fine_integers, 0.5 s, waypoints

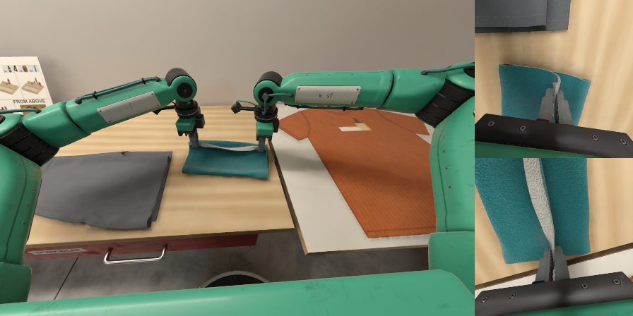R 558 -116 206, 0 -1 -100, 99 -14 0, 5. L 592 122 209, 1 0 -100, 99 -15 1, 5. Base. Camera 136 -5 587, 70 -4 -71, -6 -100 0
55839,-11633,20577,23645,20611,-45,488,59192,12155,20915,23819,20452,105,484,0,0,0

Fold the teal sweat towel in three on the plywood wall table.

58487,-11984,17977,23652,20587,-12,536,62100,11772,18011,23803,20437,133,502,-1,1,-1
